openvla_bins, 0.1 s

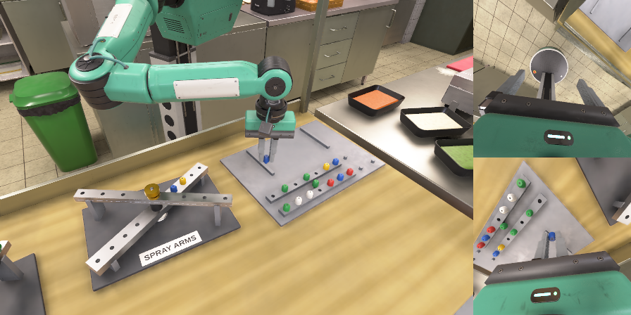R 75 -3 707, 0 76 65, -100 -2 2, 14. L 140 -510 905, -1 77 64, -56 53 -64, 110. Base. Camera 549, 1 -76 -65

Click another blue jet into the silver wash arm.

110 129 125 128 128 127 0 128 128 128 128 128 128 255 128 128 128
